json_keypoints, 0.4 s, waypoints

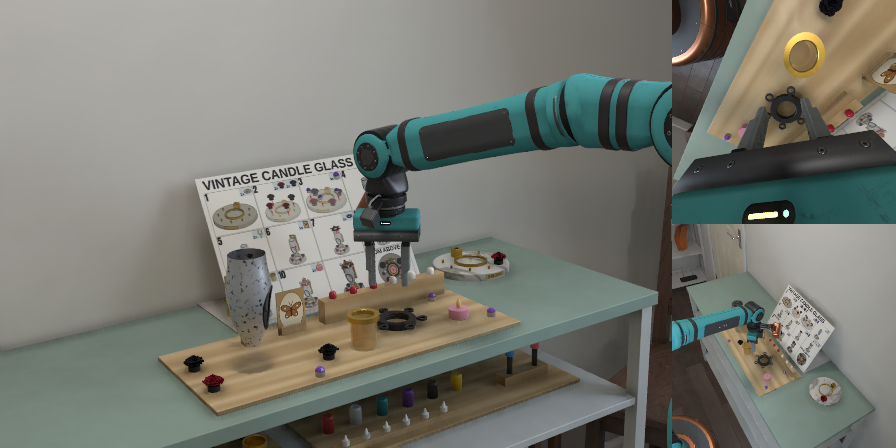R 591 237 914, 1 -1 -100, 50 87 0, 46. Camera -759 833 1424, 90 -34 -27, -36 -93 -4
{"arm": {"points": [590.3, 237.9, 1034.0, 574.8, 208.5, 914.0, 607.8, 265.6, 913.9]}}

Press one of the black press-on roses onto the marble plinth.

{"arm": {"points": [542.5, 350.1, 1018.5, 522.1, 324.6, 898.4, 563.5, 375.9, 898.6]}}
